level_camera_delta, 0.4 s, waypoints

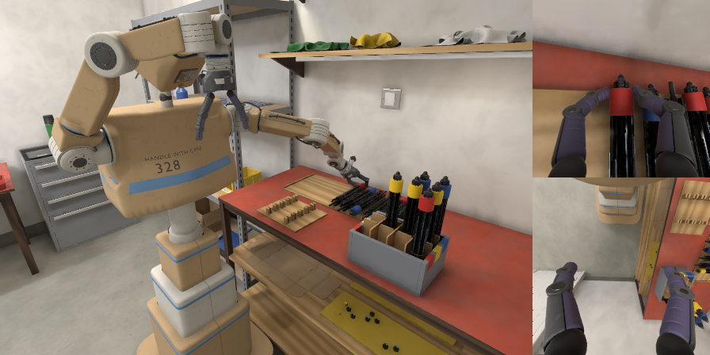R -119 179 770, 0 100 0, 74 0 67, 126, tips 0 -74 146, 0 74 147. L 451 615 1326, 66 71 24, 63 -35 -69, 27, tips 0 22 145, 0 -22 146. Base. Camera 1447, -1 39 92, 100 4 0

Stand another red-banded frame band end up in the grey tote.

R500500500 L501485499510501509485t500489497i500517495 B500500500
